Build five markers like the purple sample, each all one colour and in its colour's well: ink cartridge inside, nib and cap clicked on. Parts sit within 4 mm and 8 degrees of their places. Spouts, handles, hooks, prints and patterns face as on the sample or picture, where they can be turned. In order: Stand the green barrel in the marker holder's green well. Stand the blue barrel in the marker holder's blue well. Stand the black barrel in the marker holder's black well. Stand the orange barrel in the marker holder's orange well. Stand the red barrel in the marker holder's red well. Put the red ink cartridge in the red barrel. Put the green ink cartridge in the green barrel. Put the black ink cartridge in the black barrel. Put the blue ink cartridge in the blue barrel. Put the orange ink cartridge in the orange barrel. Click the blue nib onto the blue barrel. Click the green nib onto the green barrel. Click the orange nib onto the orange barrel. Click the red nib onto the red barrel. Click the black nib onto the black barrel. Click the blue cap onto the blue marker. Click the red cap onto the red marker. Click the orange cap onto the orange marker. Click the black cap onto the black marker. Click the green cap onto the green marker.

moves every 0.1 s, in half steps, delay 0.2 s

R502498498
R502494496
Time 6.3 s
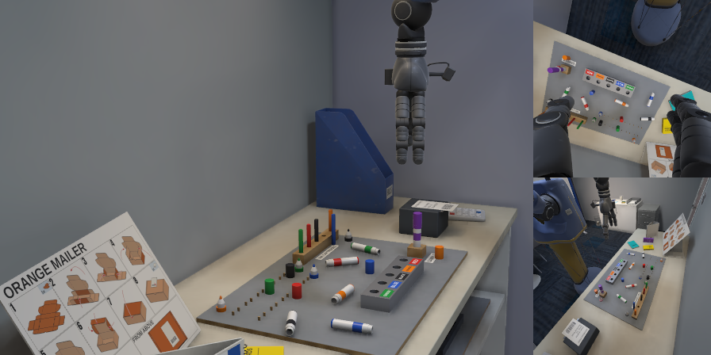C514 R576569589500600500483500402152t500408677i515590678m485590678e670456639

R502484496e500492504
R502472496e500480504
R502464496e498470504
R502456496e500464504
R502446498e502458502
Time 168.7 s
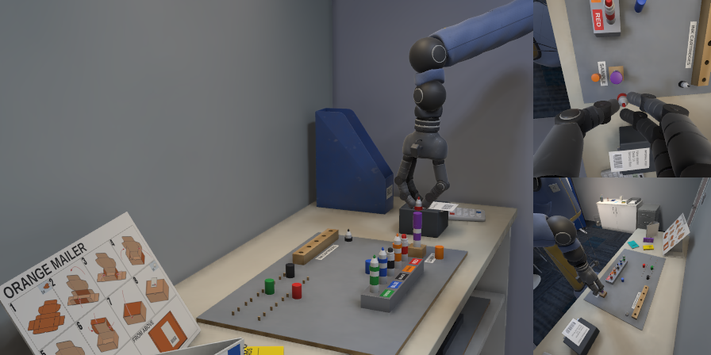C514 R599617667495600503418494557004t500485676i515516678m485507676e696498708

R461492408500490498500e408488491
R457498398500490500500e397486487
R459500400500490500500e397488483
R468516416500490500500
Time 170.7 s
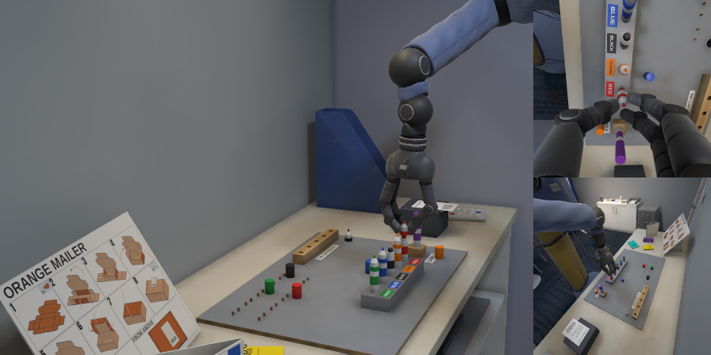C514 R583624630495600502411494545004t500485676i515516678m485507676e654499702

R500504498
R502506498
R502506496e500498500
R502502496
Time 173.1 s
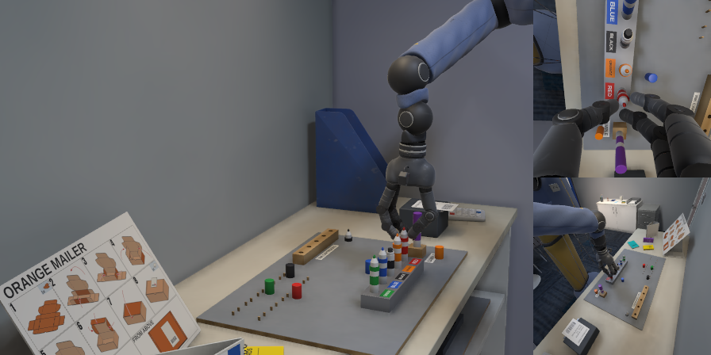C514 R583627631495600502411494545010t500483675i515523678m485507675e654500702

Ri500498500m500506501
R502492498
R502478498
R500460498500498500500t500499500
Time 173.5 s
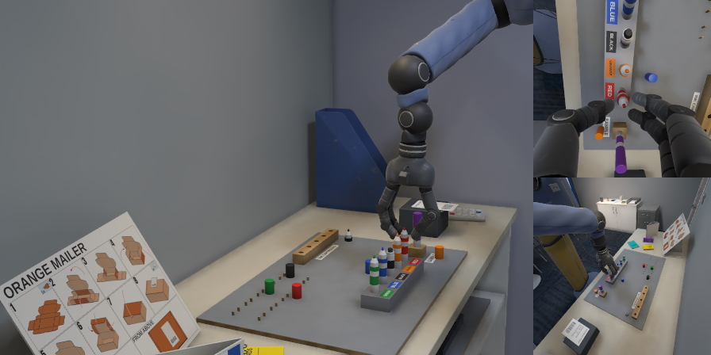C514 R583627631495600502411494545024t500476676i515524678m485522678e654500702

R498436504502494500500m500501500
R493422516502482498500t500501500i500499500m500500501e526468507
R484418535500464498500t500501500e534462508
R473430553500448496500m500499500e538476510
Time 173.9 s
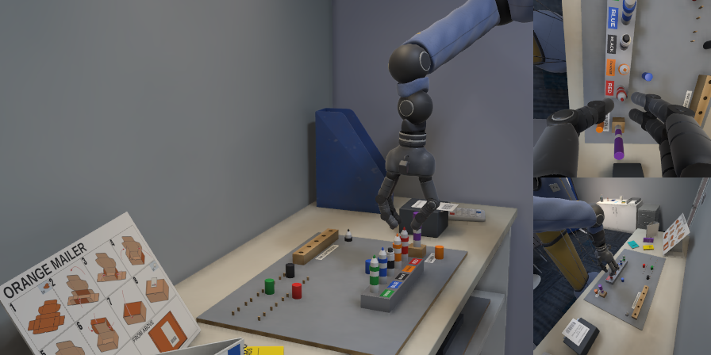C514 R583619631494600502410494543025t500475676i515524678m485523678e656497703

R467454564502438496500e532488510
R464476570502432498500e520494503
R462490570502430498500e516492505
R464502570502428498500
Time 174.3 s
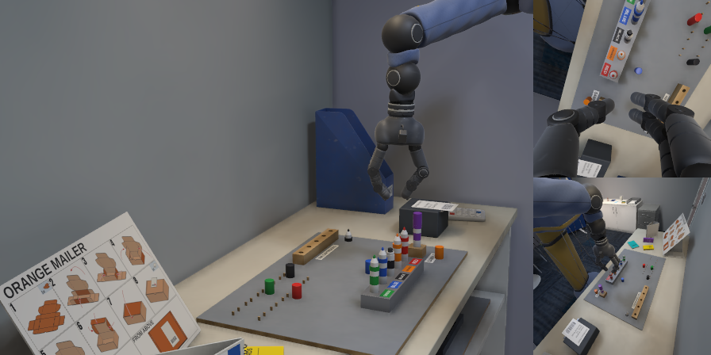C514 R577604644496600500400496502023t500476676i515523678m485522678e664490705

R462508570500428500500
R462524572500428500500e496498500
R464540572500428500500e482498495
R464548572502430502500e480506495
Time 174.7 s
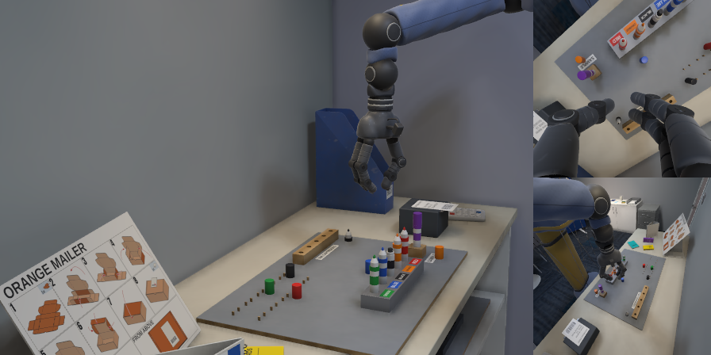C514 R569605658498600498410497456023t500476676i515523678m485522678e665490705

R464554570502430504500e474514493
R464560572500428502500e466514492
R466566568500432502500e457518488
R469574558500440504500e457520488
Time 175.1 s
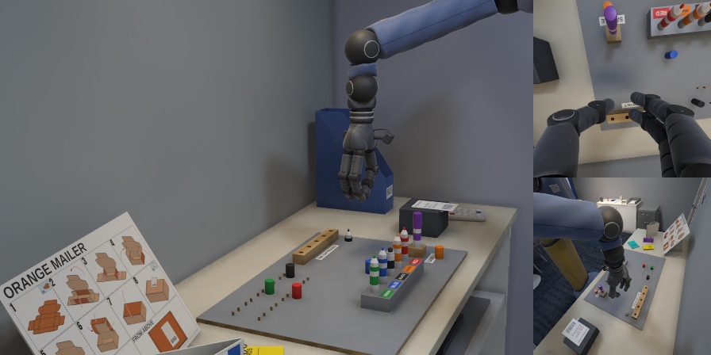C514 R561616675499600496446496416023t500476676i515523678m485522678e660491704

R478570543500454504500e461524488
R489548523502474504500e474518493
R498528508502488502500
R502510498502496502500
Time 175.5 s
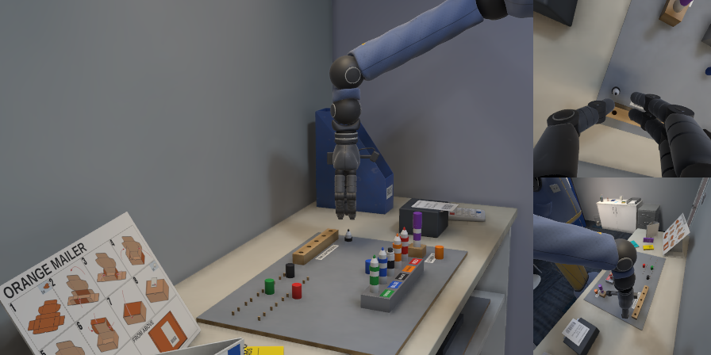C514 R554633689501600494490494401023t500476676i515523678m485522678e650495701

hold
hold
hold
R502510498
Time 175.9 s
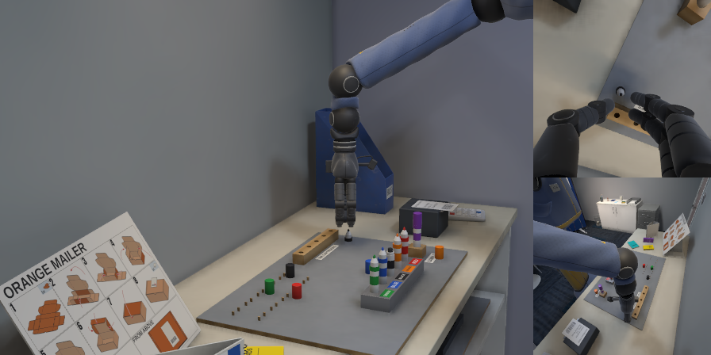C514 R554636690500600494493494400023t500476676i515523678m485522678e649495701

R504522500
R506530500
R504532498t500502500i500498500m500499500
R502528498i500497499m500498499
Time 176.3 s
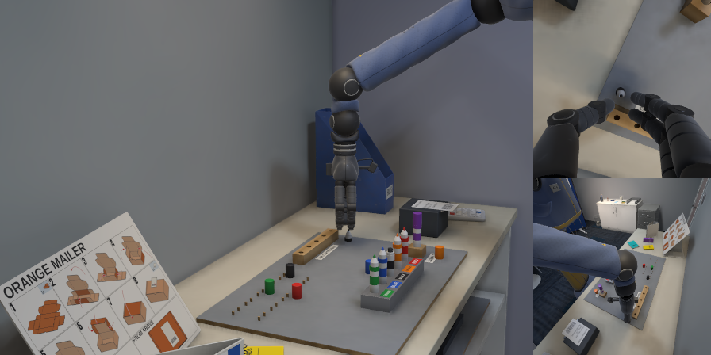C514 R554639690500600495493495400023t500476676i515523678m485522678e649497701

R502520498t500502500i500497500m500497500
R502510496t500504500i500495500m500496500
R502504496
Rt500504500i500495500m500496500
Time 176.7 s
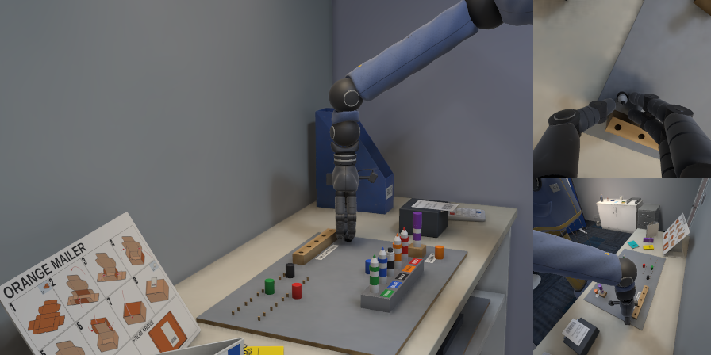C514 R555646690500600495493495400019t500478676i515520678m485520678e647500700

R502496498t500504500i500495500m500496500
Rt500504500i500495500m500496500
Rt500499500i500499500m500495500
Ri500500499m500495500
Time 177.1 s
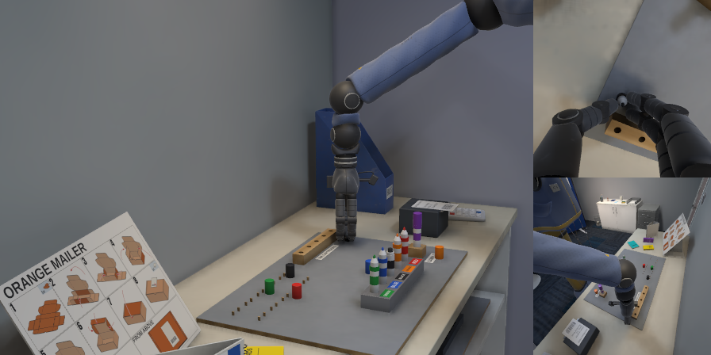C514 R555647690500600495493495400011t500482676i515516678m485516678e647500700

Rm500495500
Rm500495500
Ri500499500m500500499
Rt500504499i500497499m500499499
